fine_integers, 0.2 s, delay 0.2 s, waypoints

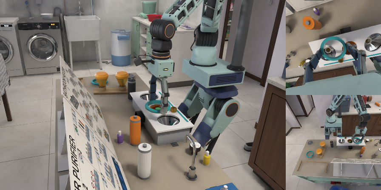R 426 336 948, 1 0 -100, 2 -100 0, 99. Base. Camera 753 1117 1361, -29 -86 -41, -95 31 2
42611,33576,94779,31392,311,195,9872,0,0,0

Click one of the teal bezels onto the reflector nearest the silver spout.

39501,37672,93852,31459,494,127,9163,11,-59,-1
